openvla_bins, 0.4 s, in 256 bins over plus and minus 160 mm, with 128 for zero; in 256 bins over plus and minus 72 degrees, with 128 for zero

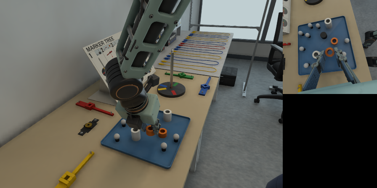R 26 109 608, 22 50 84, 93 15 -33, 31. Base. Camera 491, -5 -86 -51

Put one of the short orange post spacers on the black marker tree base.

150 48 159 128 133 131 36 128 128 128
